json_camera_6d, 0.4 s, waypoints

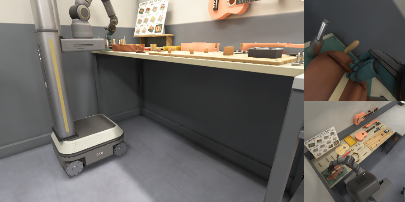R -392 -521 1622, 0 95 31, -62 -24 75, 13, tips 13 26 105, 18 52 105, 4 52 105. Base. Camera 877, -1 -95 -32
{"arm": {"position": [-0.392, -0.521, 1.622], "rotation": [-0.784, 0.193, -0.590, -0.621, -0.237, 0.747], "gripper": 0.013, "thumb": [0.013, 0.026, 0.105], "index": [0.018, 0.052, 0.105], "middle": [0.004, 0.052, 0.105]}, "base": [0.000, 0.000, 0.000]}

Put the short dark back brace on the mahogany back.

{"arm": {"position": [-0.393, -0.610, 1.592], "rotation": [-0.783, 0.195, -0.591, -0.622, -0.237, 0.746], "gripper": 0.014, "thumb": [0.013, 0.026, 0.105], "index": [0.018, 0.051, 0.105], "middle": [0.004, 0.052, 0.105]}, "base": [0.000, 0.000, 0.000]}
